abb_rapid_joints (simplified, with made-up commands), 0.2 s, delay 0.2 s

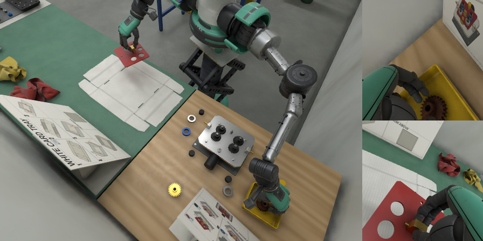R joints 108 55 -83 132 66 -91 80, 444 -124 168, 0 0 -100, 100 -8 0, 9, tips 15 37 124, 23 60 125, 6 60 125, -10 43 56, -22 42 51. L joints 112 80 -116 62 60 -80 93, 418 740 40, -1 0 -100, 25 -97 -1, 31, tips 15 -24 125, 23 -72 126, 6 -68 125, -10 -40 63, -22 -39 57. Torso joints 219. Base. Camera 719 588 766, -32 -37 -87, -79 61 3
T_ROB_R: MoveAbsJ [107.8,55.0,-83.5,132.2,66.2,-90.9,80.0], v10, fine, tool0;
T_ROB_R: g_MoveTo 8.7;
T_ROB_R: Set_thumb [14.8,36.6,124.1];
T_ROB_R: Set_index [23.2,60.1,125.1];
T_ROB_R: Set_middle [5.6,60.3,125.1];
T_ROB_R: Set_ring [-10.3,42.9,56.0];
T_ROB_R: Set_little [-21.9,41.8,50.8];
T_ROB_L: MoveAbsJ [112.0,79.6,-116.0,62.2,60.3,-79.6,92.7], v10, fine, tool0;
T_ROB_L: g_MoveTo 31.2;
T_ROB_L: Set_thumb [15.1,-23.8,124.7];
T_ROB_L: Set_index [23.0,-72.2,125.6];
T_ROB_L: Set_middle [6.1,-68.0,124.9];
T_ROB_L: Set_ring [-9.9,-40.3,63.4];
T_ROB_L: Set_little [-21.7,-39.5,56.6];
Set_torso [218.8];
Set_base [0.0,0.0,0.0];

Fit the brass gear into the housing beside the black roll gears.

T_ROB_R: MoveAbsJ [107.9,54.9,-83.4,132.1,66.2,-91.0,80.0], v10, fine, tool0;
T_ROB_R: g_MoveTo 0.0;
T_ROB_R: Set_thumb [17.0,55.4,116.6];
T_ROB_R: Set_index [21.7,48.6,120.4];
T_ROB_R: Set_middle [5.5,50.7,120.7];
T_ROB_R: Set_ring [-10.6,42.4,55.8];
T_ROB_R: Set_little [-21.5,41.7,50.7];
T_ROB_L: MoveAbsJ [117.1,77.0,-112.3,68.2,58.2,-90.0,93.6], v300, fine, tool0;
T_ROB_L: g_MoveTo 27.8;
T_ROB_L: Set_thumb [14.9,-25.5,124.5];
T_ROB_L: Set_index [24.0,-68.5,125.7];
T_ROB_L: Set_middle [6.1,-67.9,124.9];
T_ROB_L: Set_ring [-10.1,-40.5,66.1];
T_ROB_L: Set_little [-21.0,-38.8,59.5];
Set_base [0.0,0.1,0.0];
